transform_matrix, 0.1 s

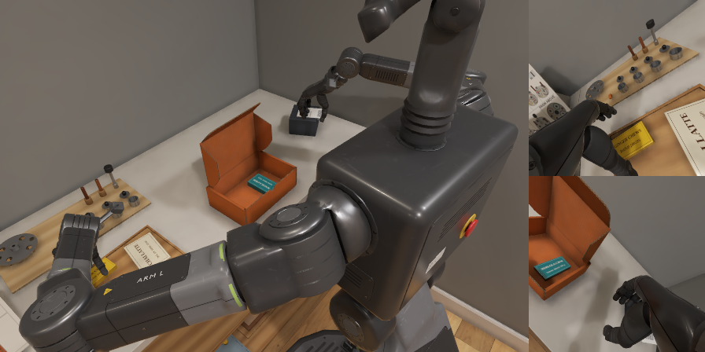R 503 -345 1017, -1 -2 -100, 94 35 -2, 47, tips 15 16 124, 21 77 126, 4 78 126, -12 79 122, -27 81 109. L 557 439 892, -1 0 -100, -97 -26 1, 96, tips 16 12 123, 21 -104 125, 4 -105 125, -13 -106 121, -28 -104 102. Base. Camera -191 443 1639, 59 -48 -64, -66 -75 -5
right matrix: -0.346 0.938 -0.012 0.503 0.938 0.345 -0.020 -0.345 -0.015 -0.018 -1.000 1.017; gripper: 0.047; thumb: 0.015 0.016 0.124; index: 0.021 0.077 0.126; middle: 0.004 0.078 0.126; ring: -0.012 0.079 0.122; little: -0.027 0.081 0.109
left matrix: 0.257 -0.966 -0.005 0.557 -0.966 -0.257 0.000 0.439 -0.001 0.005 -1.000 0.892; gripper: 0.096; thumb: 0.016 0.012 0.123; index: 0.021 -0.104 0.125; middle: 0.004 -0.105 0.125; ring: -0.013 -0.106 0.121; little: -0.028 -0.104 0.102
base: 0.000 0.000 0.000

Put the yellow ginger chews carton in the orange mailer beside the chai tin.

right matrix: -0.346 0.938 -0.011 0.503 0.938 0.345 -0.019 -0.344 -0.014 -0.017 -1.000 1.017; thumb: 0.015 0.016 0.125; ring: -0.012 0.078 0.122
left matrix: 0.257 -0.966 -0.005 0.557 -0.966 -0.257 -0.001 0.438 -0.001 0.005 -1.000 0.889; thumb: 0.015 0.010 0.124; index: 0.021 -0.102 0.125; middle: 0.004 -0.104 0.125; ring: -0.013 -0.104 0.121; little: -0.028 -0.103 0.103
